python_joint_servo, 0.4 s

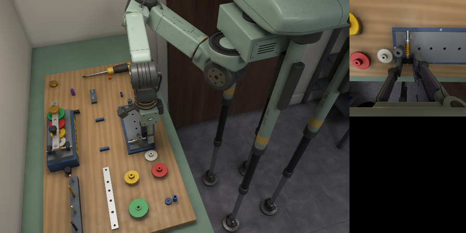R joints 59 108 -74 138 -67 86 84, 518 80 54, 0 0 -100, -4 -100 0, 24. Torso joints 618. Base. Camera 634 658 791, -22 -63 -74, -95 33 1
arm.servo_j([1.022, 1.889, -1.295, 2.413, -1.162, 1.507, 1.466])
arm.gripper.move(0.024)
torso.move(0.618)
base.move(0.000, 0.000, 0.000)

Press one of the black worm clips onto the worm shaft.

arm.servo_j([1.022, 1.890, -1.294, 2.412, -1.160, 1.507, 1.465])
arm.gripper.move(0.039)
